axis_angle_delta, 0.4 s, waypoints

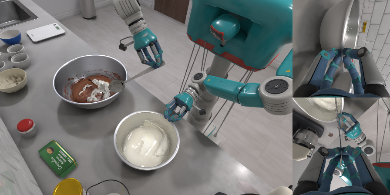R 499 -53 1201, -8 62 -78, -97 14 20, 0, tips 0 -7 122, 6 0 122, 0 6 122, -7 0 122. L 513 55 995, 93 1 -37, 25 71 66, 7, tips 0 13 122, 7 0 123, 0 -7 123, -13 0 121. Camera 900 286 1614, -48 -45 -75, -72 69 4

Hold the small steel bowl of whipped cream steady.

right position: 3.6 15.4 -1.6; rotation: 0.44 -0.49 -0.75 17.9; gripper: 0.0; thumb: -0.2 2.5 -2.1; index: -3.9 0.4 -4.6; middle: -0.5 -3.4 -3.1; ring: 3.5 0.6 -3.4
left position: 0.0 0.0 0.0; gripper: 0.0; thumb: 0.1 -0.4 -0.2; index: -1.8 -0.5 -1.2; middle: 0.4 1.7 -1.1; ring: 0.9 -0.5 -0.4
